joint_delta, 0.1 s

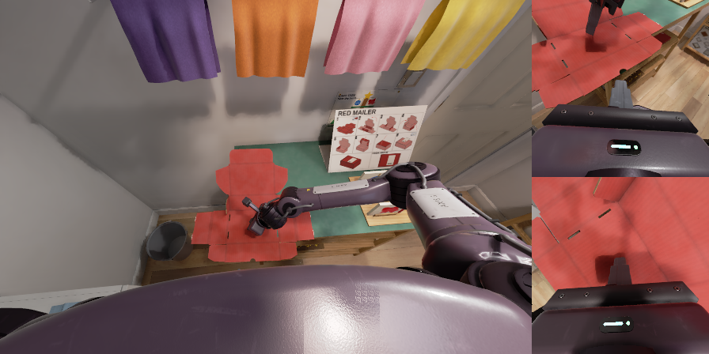R joints 59 29 -107 101 -30 -35 82, 384 26 879, 27 36 -89, 85 -53 4, 0. L joints -43 50 -45 114 19 5 8, 196 85 885, 61 -59 -53, -69 -72 0, 0. Torso joints 889. Base. Head -5 56. Camera 124 -5 1587, 56 -5 -83, -9 -100 0

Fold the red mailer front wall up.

R523505494486474570441500 L491474485484517514478500
